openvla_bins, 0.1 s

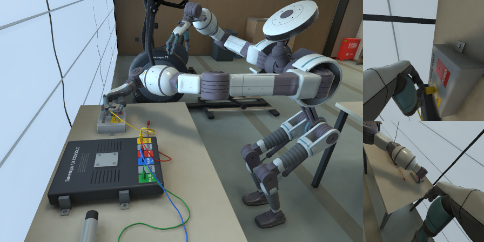R -11 -432 1506, -5 88 48, -73 29 -61, 119, tips 21 -14 152, 30 130 154, 6 130 154. L -328 -26 1168, 3 89 -46, 98 7 20, 0, tips 18 -54 130, 28 -63 133, 9 -56 78. Base. Camera 635, 5 -88 -48

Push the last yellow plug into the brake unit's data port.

128 128 128 128 128 128 255 128 128 128 128 128 128 128 128 128 128 125 127 128 128 128 0 128 128 128 128 128 128 128 128 128 128 128 128
